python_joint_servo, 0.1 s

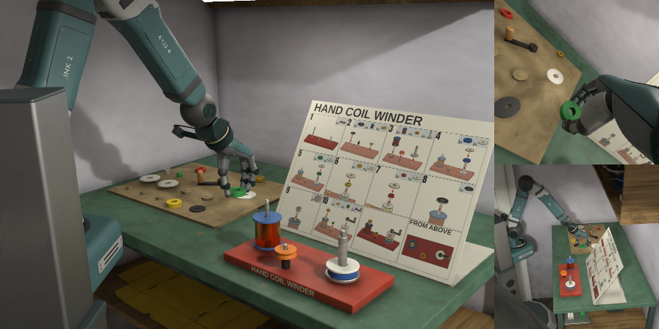R joints 38 13 132 -2 0, 431 -272 73, 0 0 -100, 78 -62 0, 38, tips 15 19 124, 24 72 126, 7 71 125. Torso joints 608. Base. Camera -767 -462 495, 95 13 -29, 13 -99 -4
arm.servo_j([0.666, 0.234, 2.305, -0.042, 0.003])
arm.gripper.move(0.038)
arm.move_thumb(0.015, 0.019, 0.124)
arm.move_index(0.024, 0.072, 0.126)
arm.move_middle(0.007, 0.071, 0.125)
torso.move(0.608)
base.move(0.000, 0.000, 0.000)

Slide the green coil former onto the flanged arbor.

arm.servo_j([0.780, 0.210, 2.289, -0.002, 0.003])
arm.gripper.move(0.023)
arm.move_thumb(0.016, 0.035, 0.121)
arm.move_index(0.023, 0.063, 0.124)
arm.move_middle(0.007, 0.063, 0.123)
